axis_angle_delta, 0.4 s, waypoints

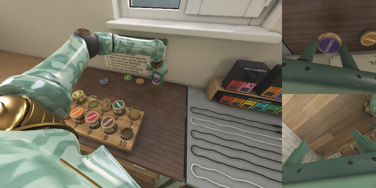R 29 -605 728, 0 -1 -100, -1 100 -1, 110. L 618 312 912, 23 1 -97, -2 100 0, 54. Base. Head 40 45. Camera 155 52 1311, 54 45 -71, 64 -77 0

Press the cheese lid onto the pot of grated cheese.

right position: 0.0 0.0 0.0
left position: -11.4 -9.6 3.7; rotation: -0.36 0.93 -0.08 0.6; gripper: 4.0
base: 0.0 0.0 0.0
